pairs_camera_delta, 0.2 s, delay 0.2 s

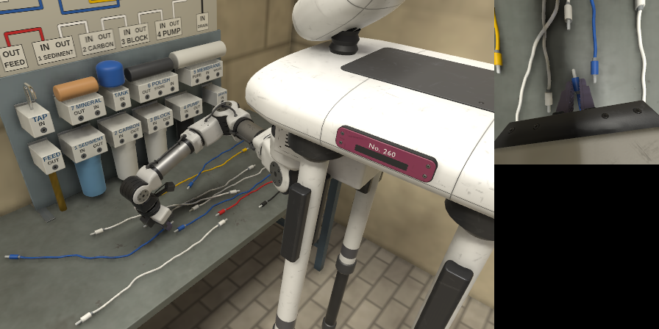R -264 198 1200, 20 57 80, 84 31 -44, 12. Base. Camera 855, 3 -83 -55

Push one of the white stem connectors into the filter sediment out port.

position x=+0 y=+2 z=+3 rotation rx=+0.1 ry=-0.1 rz=+0.1 grip=+16 | base forward=+0 left=+0 turn_left=+0.0
